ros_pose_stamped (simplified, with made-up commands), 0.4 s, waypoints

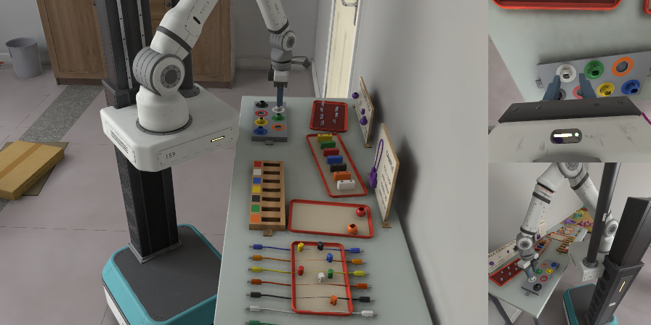R 6 480 64, 0 -1 -100, 77 -64 1, 37. Base. Camera 1222 -523 846, -68 47 -56, 57 82 0
pose: {position: {x: 0.0057, y: 0.4797, z: 0.0641}, orientation: {x: 0.906, y: 0.424, z: 0.000, w: 0.004}}
gripper: {position: 0.0366}
base: {forward: 0.0000, left: 0.0000, turn_left: 0.000}

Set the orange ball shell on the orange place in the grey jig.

pose: {position: {x: 0.0936, y: 0.4441, z: 0.0917}, orientation: {x: 0.931, y: 0.366, z: 0.000, w: 0.002}}
base: {forward: -0.0001, left: 0.0000, turn_left: 0.000}
